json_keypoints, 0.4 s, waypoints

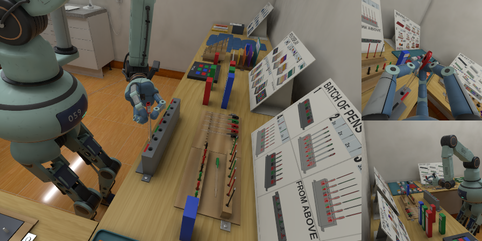R 392 -107 976, 49 -87 0, -87 -49 0, 6, tips 0 -15 146, 7 6 144, -7 6 144. Base. Camera 548 -459 1270, -15 77 -62, 97 24 6
{"arm": {"points": [333.3, -2.8, 977.0, 403.9, -100.7, 976.4, 381.1, -113.6, 976.4], "thumb": [0.0, -14.8, 146.5], "index": [6.6, 6.3, 144.2], "middle": [-6.9, 6.3, 144.3]}, "base": [0.0, 0.0, 0.000]}

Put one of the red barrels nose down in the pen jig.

{"arm": {"points": [334.9, -5.5, 951.6, 402.9, -104.9, 950.9, 385.3, -114.9, 950.9], "thumb": [0.0, -6.9, 143.0], "index": [3.1, 2.5, 141.5], "middle": [-3.3, 2.4, 141.6]}}
